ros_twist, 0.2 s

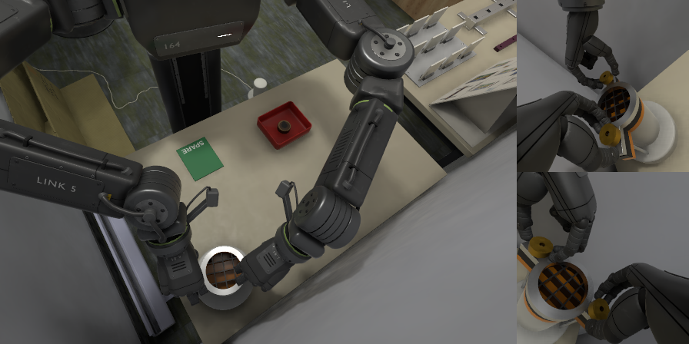R 575 -162 166, -2 0 -100, 100 -4 -2, 27, tips 13 20 104, 20 58 105, 5 60 105, -8 34 48, -19 34 43. L 599 -52 167, 0 2 -100, -23 97 2, 26, tips 12 -20 104, 21 -60 106, 5 -59 105, -8 -35 47, -18 -35 43. Base. Camera 640 -124 722, -35 24 -90, 38 92 10

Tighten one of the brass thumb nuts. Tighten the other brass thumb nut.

right_twist: {linear: {x: -0.006, y: -0.002, z: 0.001}, angular: {x: -0.01, y: 0.02, z: 1.83}}
right_gripper: {position: 0.030}
right_thumb: {thumb_x: 0.000, thumb_y: 0.000, thumb_z: 0.000}
right_index: {index_x: 0.000, index_y: 0.000, index_z: 0.000}
right_middle: {middle_x: 0.000, middle_y: 0.000, middle_z: 0.000}
right_ring: {ring_x: -0.001, ring_y: -0.005, ring_z: 0.008}
right_little: {little_x: 0.001, little_y: 0.000, little_z: 0.008}
left_twist: {linear: {x: -0.007, y: 0.000, z: -0.001}, angular: {x: 0.01, y: 0.01, z: 1.82}}
left_gripper: {position: 0.029}
left_thumb: {thumb_x: 0.000, thumb_y: 0.000, thumb_z: 0.000}
left_index: {index_x: 0.000, index_y: 0.000, index_z: 0.000}
left_middle: {middle_x: 0.000, middle_y: -0.005, middle_z: 0.000}
left_ring: {ring_x: 0.001, ring_y: 0.000, ring_z: 0.009}
left_little: {little_x: -0.002, little_y: 0.000, little_z: 0.005}
cmd_vel: {linear: {x: 0.000, y: 0.000}, angular: {z: 0.00}}
